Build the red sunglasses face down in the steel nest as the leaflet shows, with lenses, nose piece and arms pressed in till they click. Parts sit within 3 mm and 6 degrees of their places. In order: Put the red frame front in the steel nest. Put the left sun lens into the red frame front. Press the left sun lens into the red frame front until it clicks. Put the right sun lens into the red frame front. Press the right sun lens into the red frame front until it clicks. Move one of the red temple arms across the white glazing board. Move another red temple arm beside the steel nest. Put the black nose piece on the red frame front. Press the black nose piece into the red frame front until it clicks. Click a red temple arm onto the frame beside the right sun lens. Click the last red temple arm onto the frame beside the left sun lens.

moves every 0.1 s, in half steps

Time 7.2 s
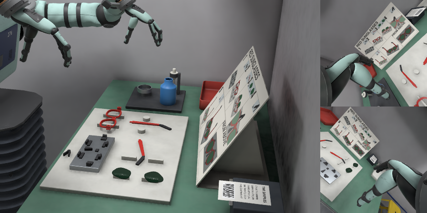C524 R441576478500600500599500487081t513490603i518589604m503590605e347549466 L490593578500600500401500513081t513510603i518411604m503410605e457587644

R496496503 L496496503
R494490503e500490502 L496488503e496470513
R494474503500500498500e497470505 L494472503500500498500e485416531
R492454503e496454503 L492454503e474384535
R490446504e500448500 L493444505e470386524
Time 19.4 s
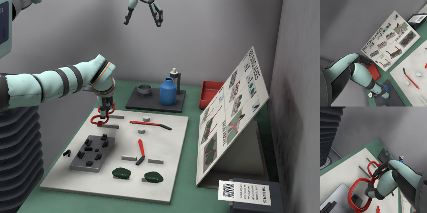C524 R465642545501600500515500599011t514522591i515555592m505538553e409594473 L490578578500600500401500513081t513510603i518411604m503410605e447549652

R486502405
R486508409
R486514419
R488518433
R491520451500500502500
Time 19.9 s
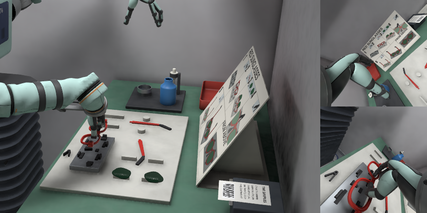C524 R461646520500600501515499599011t514522591i515555592m505538553e397593463 L490578578500600500401500513081t513510603i518411604m503410605e447549652

R494520466
R497518482
R497514494
R498508502
R499504504
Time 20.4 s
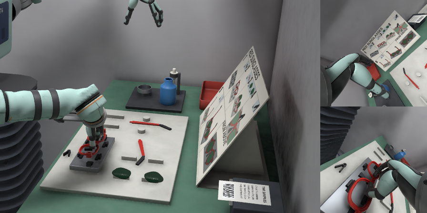C524 R461650516500600501515499599011t514522591i515555592m505538553e395595463 L490578578500600500401500513081t513510603i518411604m503410605e447549652

hold
hold
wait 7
R499500504
R499504504
R498506502
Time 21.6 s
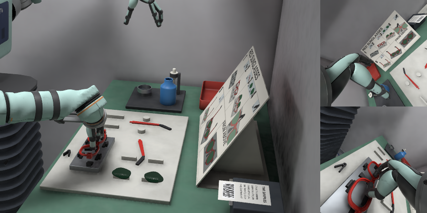C524 R461652517500600501515499599011t514522591i515555592m505538553e395596463 L490578578500600500401500513081t513510603i518411604m503410605e447549652

R498508502
R498510502
R498508502
R498506502
R498504502
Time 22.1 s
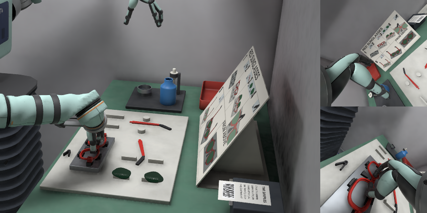C524 R461655517500600501515499599011t514522591i515555592m505538553e395597464 L490578578500600500401500513081t513510603i518411604m503410605e447549652

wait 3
Rt500503499i500496499
Rt500501500i500499500
Rt500499500i500501500
Rt500498500i500502500
Rt500497500i500503500
Rt499495500i499506500m500500502
Rm500499505
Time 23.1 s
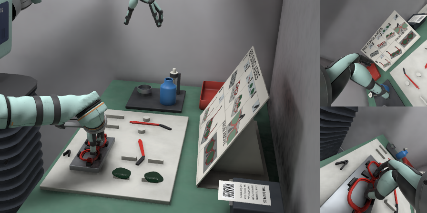C524 R461655517500600501515499599015t514520591i515557592m505538553e395598464 L490578578500600500401500513081t513510603i518411604m503410605e447549652

Rt500498500m500500505
Rm500500505
Rm500500504
R498494502m500499504
R496488503
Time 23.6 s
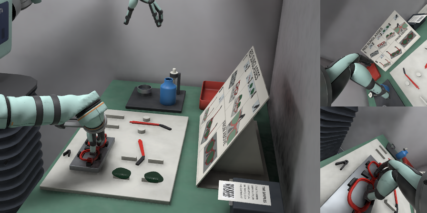C524 R461655517500600501515499599020t514517591i514562592m505537561e395597464 L490578578500600500401500513081t513510603i518411604m503410605e447549652

R496476503m500500501e504484497
R498464502502500500500e505478495
R500458500
R498462502
R498472502
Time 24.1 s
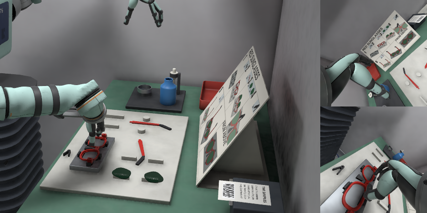C524 R461648517500600502515498599019t514517591i514562592m505537562e395592462 L490578578500600500401500513081t513510603i518411604m503410605e447549652

hold
hold
hold
hold
hold
R509492492498508500500t499495500i499505500
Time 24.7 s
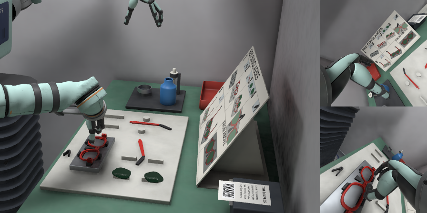C524 R461645517500600502516498599020t514517591i514562592m505537562e395592462 L490578578500600500401500513081t513510603i518411604m503410605e447549652

R522488484498516500500t499491501i499509500
R538484471500526500500
R554480458500536500500
R572480445498546498500i500501500
R582484437498554498500
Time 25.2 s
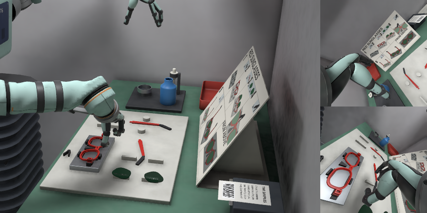C524 R476642505499600501548499588032t513509592i513570592m505537562e397589463 L490578578500600500401500513081t513510603i518411604m503410605e447549652

R588492432498560498500
R587500430498560498500
R581510437498554498500
R570518447498546498500
R552520461496536499500
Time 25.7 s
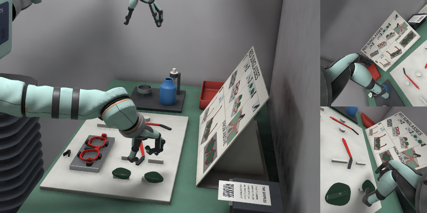C524 R498645488499600502583500555032t513508592i513570592m505537562e407590470 L490578578500600500401500513081t513510603i518411604m503410605e447549652

R534520474496524499500
R518514487497514496500
R506510497
R498504500498502498500
hold
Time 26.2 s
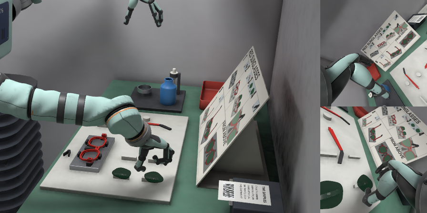C524 R502649485500600500588500547032t513508592i513570592m505537562e410592473 L490578578500600500401500513081t513510603i518411604m503410605e447549652

R498496502
hold
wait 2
R496502501
R496510501
R496516503
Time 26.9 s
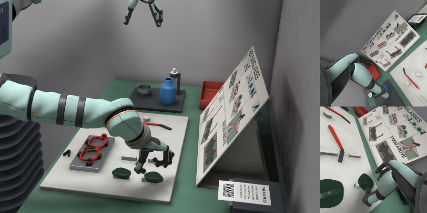C524 R502651485500600500588500547032t513508592i513570592m505537562e410593474 L490578578500600500401500513081t513510603i518411604m503410605e447549652

R496520503
R498518500
R498514500
R496508503
R497504505
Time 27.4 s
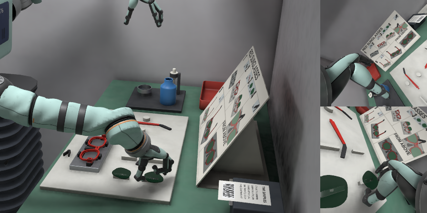C524 R502656484500600500588500547032t513508592i513570592m505537562e411596475 L490578578500600500401500513081t513510603i518411604m503410605e447549652

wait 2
Rt500503499i500497500
Rt500505499i500495500
hold
Rt501504499i501495499
Rt501505500i501494500
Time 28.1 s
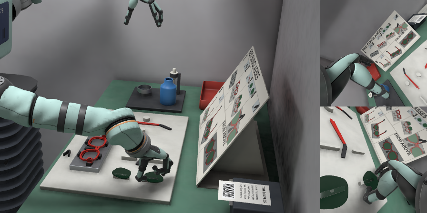C524 R502656485500600500588500547025t513513591i513565592m505537562e411596475 L490578578500600500401500513081t513510603i518411604m503410605e447549652

Ri501495500
Rt499500500i500499500
R498498502500498500500t499501499i500498499m500500499
Rt500502499i501496498m500500497
hold
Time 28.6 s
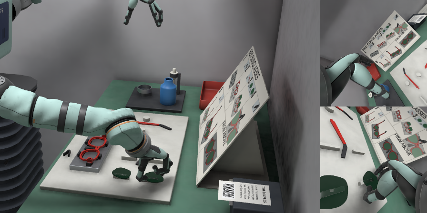C524 R502656485500600500588500548023t513514591i514563591m505537561e411596476 L490578578500600500401500513081t513510603i518411604m503410605e447549652

R496496501t501504499i501495499m500500497
Rt500504499m500500497
Ri500495499
hold
R498494502m500500497
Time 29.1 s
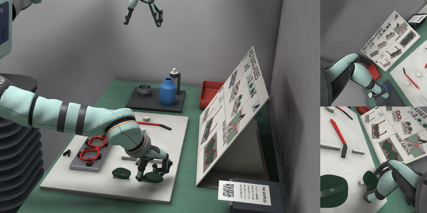C524 R502656484500600500588500548023t514514591i514563592m505537557e411596475 L490578578500600500401500513081t513510603i518411604m503410605e447549652

R498488502
R496478503e504486497
R496470503
R496462503
R496458503
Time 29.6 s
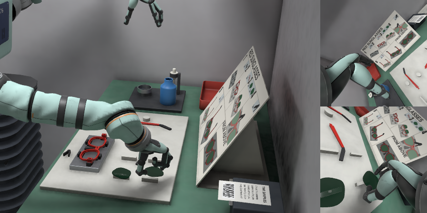C524 R502650484500600500588500548023t514514591i513563592m505537554e410593473 L490578578500600500401500513081t513510603i518411604m503410605e447549652

R498464502
R498474502
hold
hold
hold
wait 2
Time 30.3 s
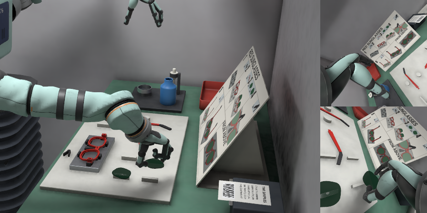C524 R502646484500600500588500548023t514514591i513563592m505537554e410590472 L490578578500600500401500513081t513510603i518411604m503410605e447549652

R491492508500502500500
R484490515500506500500
R477488522498510500500
R469486532500514500500
R460484539500516500500
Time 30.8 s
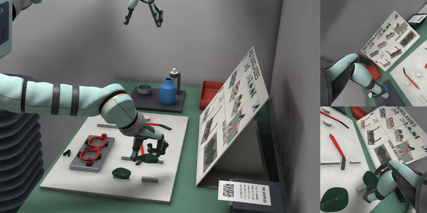C524 R498644489500600500591500541023t514514591i513563592m505537554e405587468 L490578578500600500401500513081t513510603i518411604m503410605e447549652

R453484547500518500500
R452484549500520500500
R452486549502520500500
R454488549502522502500
R454490549500522502500
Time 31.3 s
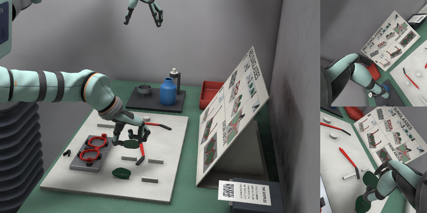C524 R486641500501600500597499526023t514514591i513563592m505537554e398581462 L490578578500600500401500513081t513510603i518411604m503410605e447549652

R454494549500520502500
R451498547500520502500
R451502547500522500500
R454506549502522500500
R454508549502520502500
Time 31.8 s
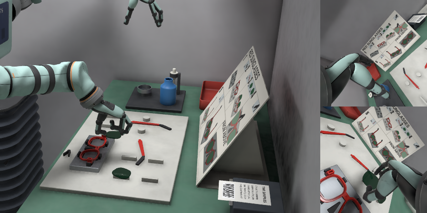C524 R474641513501600499600499505023t514514591i513563592m505537554e397582461 L490578578500600500401500513081t513510603i518411604m503410605e447549652

R454508549500520502500e518512513
R457512546500518502500
R462514539500516500500
R471516529500512500500
R477518522500510500500
